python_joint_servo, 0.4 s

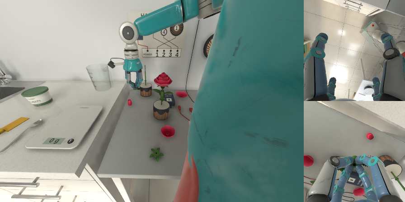R joints 51 77 -67 100 84 -71 117, 427 -428 1008, 0 0 -100, 11 -99 0, 10, tips 0 -12 123, 12 0 122, 0 11 123, -11 0 123. L joints 99 60 -57 98 -67 112 -24, 412 214 1366, 0 0 -100, 0 -100 0, 126, tips 0 73 123, 73 0 123, 0 -73 123, -73 0 123. Torso joints 613. Base. Head -59 34. Camera 121 -76 1225, 42 -71 -57, -86 -51 0
right.servo_j([0.898, 1.348, -1.178, 1.738, 1.466, -1.245, 2.050])
right.gripper.move(0.010)
right.move_thumb(0.000, -0.012, 0.123)
right.move_index(0.012, 0.000, 0.122)
right.move_middle(0.000, 0.011, 0.123)
right.move_ring(-0.011, 0.000, 0.123)
left.servo_j([1.726, 1.041, -0.987, 1.703, -1.170, 1.957, -0.412])
left.gripper.move(0.126)
left.move_thumb(0.000, 0.073, 0.123)
left.move_index(0.073, 0.000, 0.123)
left.move_middle(0.000, -0.073, 0.123)
left.move_ring(-0.073, 0.000, 0.123)
torso.move(0.613)
base.move(0.000, 0.000, 0.000)
head.move(-1.038, 0.600)

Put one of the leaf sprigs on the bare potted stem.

right.servo_j([0.946, 1.392, -1.141, 1.660, 1.551, -1.311, 1.631])
right.gripper.move(0.000)
right.move_thumb(0.000, -0.003, 0.118)
right.move_index(0.000, 0.000, 0.116)
right.move_middle(0.000, 0.000, 0.116)
right.move_ring(0.001, 0.000, 0.116)
